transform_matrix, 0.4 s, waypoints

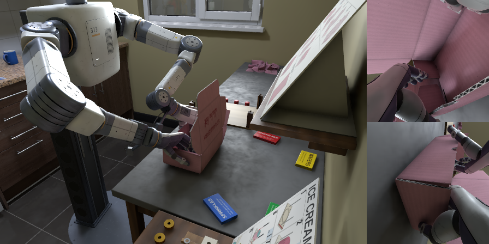R 495 -139 46, 77 -13 -63, 14 99 -4, 17, tips 17 34 123, 21 68 125, 4 64 125, -12 64 120, -28 63 109. L 456 68 56, 1 57 -82, -100 -3 -4, 96, tips 15 10 124, 22 -103 125, 3 -103 125, -13 -104 122, -28 -99 105. Base. Camera 713 -860 602, -27 84 -47, 95 30 -2
right matrix: -0.625 0.136 0.769 0.495 0.057 0.990 -0.129 -0.139 -0.779 -0.037 -0.626 0.046; gripper: 0.017; thumb: 0.017 0.034 0.123; index: 0.021 0.068 0.125; middle: 0.004 0.064 0.125; ring: -0.012 0.064 0.120; little: -0.028 0.063 0.109
left matrix: 0.042 -0.999 0.013 0.456 -0.819 -0.027 0.572 0.068 -0.572 -0.035 -0.820 0.056; gripper: 0.096; thumb: 0.015 0.010 0.124; index: 0.022 -0.103 0.125; middle: 0.003 -0.103 0.125; ring: -0.013 -0.104 0.122; little: -0.028 -0.099 0.105
base: 0.000 0.000 0.000

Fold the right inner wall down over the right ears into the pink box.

right matrix: -0.625 0.137 0.769 0.495 0.055 0.990 -0.132 -0.139 -0.779 -0.040 -0.626 0.046; gripper: 0.001; thumb: 0.018 0.063 0.110; index: 0.020 0.049 0.119; middle: 0.004 0.057 0.122; ring: -0.012 0.063 0.120
left matrix: 0.040 -0.999 0.009 0.456 -0.819 -0.027 0.573 0.068 -0.573 -0.030 -0.819 0.055; index: 0.018 -0.100 0.126; middle: 0.007 -0.105 0.125; little: -0.028 -0.102 0.103
